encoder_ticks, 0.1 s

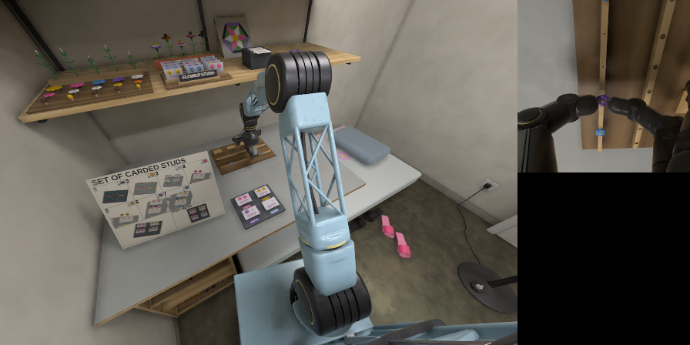R joints -3 37 2 91 -1 49 -9, 798 65 831, 6 1 -100, 97 25 6, 11, tips 0 -20 158, 30 114 165, 0 15 160, -30 113 166. Torso joints 344. Base. Camera 19 186 1496, 67 -15 -72, -22 -98 0
2013,2469,2076,3084,2033,2601,1948,11,0,-20,158,30,114,165,0,15,160,-30,113,166,344,0,0,2048

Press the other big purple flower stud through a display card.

2011,2448,2077,3105,2034,2601,1951,0,0,-18,158,30,113,166,0,13,159,-30,113,166,344,0,0,2048
